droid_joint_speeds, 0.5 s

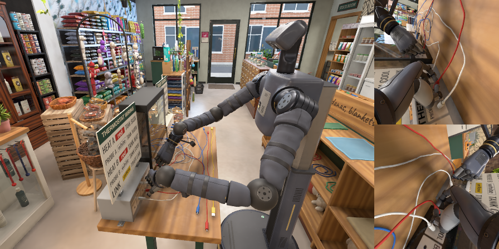R joints 51 0 -63 66 38 -51 -50, 620 123 926, 59 -10 -80, -3 99 -15, 1, tips 18 35 107, 18 57 108, 6 46 62, -10 43 55, -22 42 50. L joints 29 41 -24 79 81 -59 -103, 621 302 927, 60 3 -80, 1 100 5, 2, tips 18 -35 106, 19 -57 108, 7 -46 62, -10 -43 55, -22 -42 51. Torso joints 799. Base. Camera 388 901 1526, 10 -91 -41, -99 -11 0

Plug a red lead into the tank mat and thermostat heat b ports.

[0.01, -0.01, 0.00, -0.03, 0.01, 0.00, -0.01, 1.00, 0.000, 0.000, 0.000, 0.000, 0.000, 0.000, 0.000, 0.000, 0.000, 0.000, 0.000, 0.000, 0.000, 0.000, 0.000, 0.01, -0.01, -0.01, -0.02, -0.01, 0.00, -0.01, 1.00, 0.000, 0.000, 0.000, 0.000, 0.000, 0.000, 0.000, 0.000, 0.000, 0.000, 0.000, 0.000, 0.000, 0.000, 0.000, 0.000, 0.000, 0.000, 0.000]
